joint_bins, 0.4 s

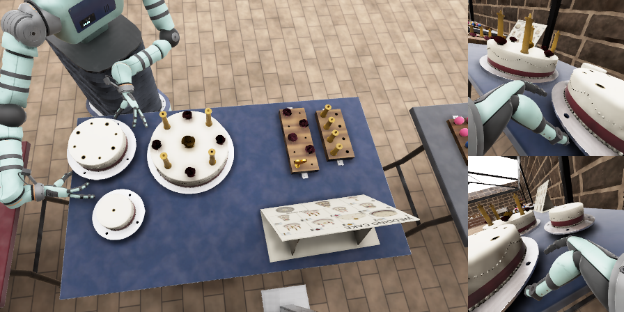R joints 27 53 15 47 145 -108 10, 484 -476 32, -15 86 -50, 99 15 -3, 81, tips 13 -1 104, 18 79 105, 3 128 86. L joints 47 7 -71 101 -2 -76 157, 418 -192 33, 23 -84 -50, -96 -28 3, 81, tips 12 5 104, 18 -84 105, 4 -129 86. Torso joints 152. Base. Camera 1120 -395 1117, -23 33 -92, 75 66 5

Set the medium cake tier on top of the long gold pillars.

125 120 127 130 121 135 120 255 128 128 128 128 128 128 128 128 128 125 120 128 109 116 142 128 255 128 128 128 128 128 128 128 128 128 128 128 128 128
